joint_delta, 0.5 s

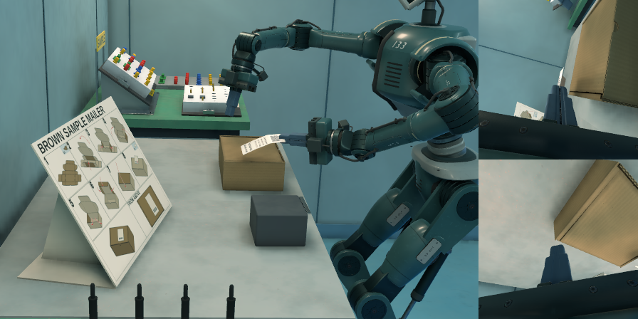R joints 93 30 -92 86 89 -70 11, 564 -81 949, 24 24 -94, -71 70 0, 0. L joints 83 78 -124 134 121 39 41, 437 196 948, 86 -50 -9, -11 -1 -99, 0. Torso joints 355. Base. Camera 685 1825 1398, -8 -95 -30, -100 7 4

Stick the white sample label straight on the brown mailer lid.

R499500500500500502500500 L461219551475709701348499 T501 B500500500
